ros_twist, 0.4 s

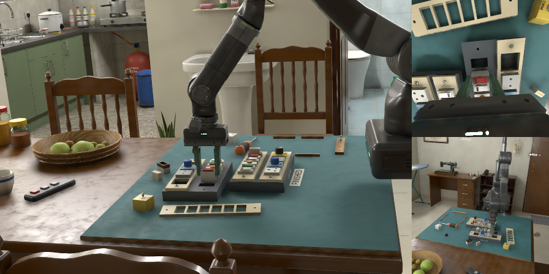R 584 27 69, 0 1 -100, 100 -1 0, 39. Base. Camera 270 1503 573, 20 -94 -26, -98 -19 -7

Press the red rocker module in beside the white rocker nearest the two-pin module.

twist: {linear: {x: -0.001, y: 0.001, z: -0.037}, angular: {x: 0.00, y: 0.00, z: 0.00}}
gripper: {position: 0.029}
cmd_vel: {linear: {x: 0.000, y: 0.000}, angular: {z: 0.000}}
